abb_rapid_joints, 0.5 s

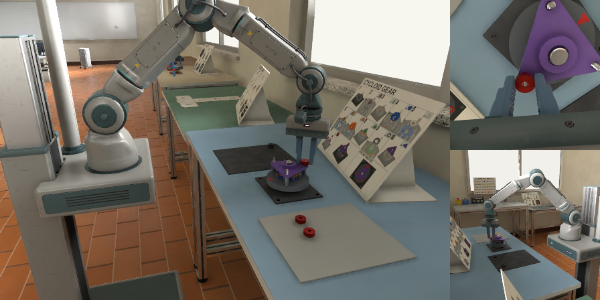R joints 3 41 -26 89 21 54 93, 592 -197 85, 1 0 -100, -79 62 0, 24. Torso joints 487. Base. Camera 151 -956 441, 24 90 -36, 96 -26 -1
MoveAbsJ [2.8,40.9,-26.2,89.3,21.1,54.4,92.5], vmax, fine, tool0;
g_MoveTo 23.8;
Set_torso [487.2];
Set_base [0.0,0.0,0.0];

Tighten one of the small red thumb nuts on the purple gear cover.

MoveAbsJ [-6.5,45.0,-41.2,89.2,33.3,58.3,148.4], vmax, fine, tool0;
g_MoveTo 0.0;
